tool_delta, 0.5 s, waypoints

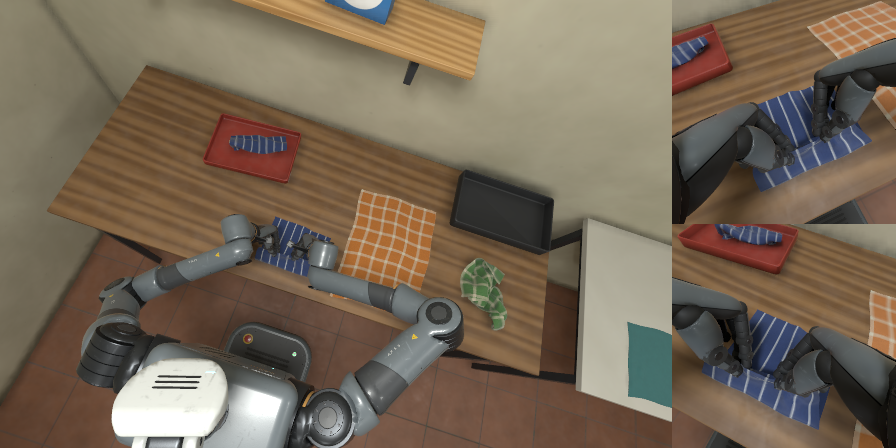R -11 1090 272, -46 84 -27, 24 42 88, 0, tips 16 38 125, 24 50 125, 6 51 125, -14 42 56. L -81 1089 284, 25 84 -48, -28 -42 -87, 0, tips 17 -39 125, 24 -53 126, 6 -50 126, -14 -43 56. Base. Camera 1146, 11 94 33, 99 -11 0

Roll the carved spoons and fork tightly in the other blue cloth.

R500502500502500501500t502513496i499495498m500495498r500500500 L499498500498500499500t501488496i499506498m500507497r500500500 B500500500
